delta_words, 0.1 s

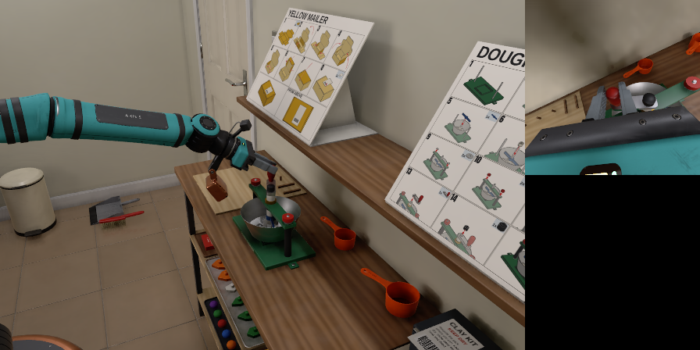R 14 524 1087, 85 52 9, 11 0 -99, 23. Base. Camera 722, -1 45 89, 100 2 0

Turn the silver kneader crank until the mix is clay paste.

R right 54 near 34 tipaway 0 close 6 B500500500
